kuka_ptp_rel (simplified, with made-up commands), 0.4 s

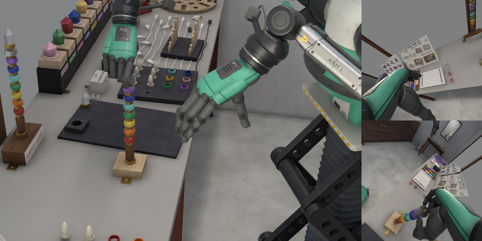R joints 96 49 -91 89 113 -61 -39, 526 -127 1059, 1 -1 -100, 28 96 -1, 22, tips 17 21 107, 17 73 108, 6 43 74, -10 40 66, -21 39 60. L joints 87 74 -58 127 76 -88 50, 432 250 1175, 0 0 -100, -100 0 0, 96, tips 15 12 123, 21 -106 124, 4 -106 125, -13 -107 122, -28 -104 102. Torso joints 316. Base. Camera 712 1075 1751, -21 -81 -55, -97 23 4

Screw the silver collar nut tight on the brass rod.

R: PTP_REL {A1 -0.97, A2 -17.11, A3 2.55, A4 -26.47, A5 9.80, A6 -30.77, A7 -46.59}
R: GRIP(22.3)
L: PTP_REL {A1 0.63, A2 -0.22, A3 0.44, A4 -0.17, A5 0.50, A6 -0.69, A7 -0.10}
SET_torso({t1 -4.4})
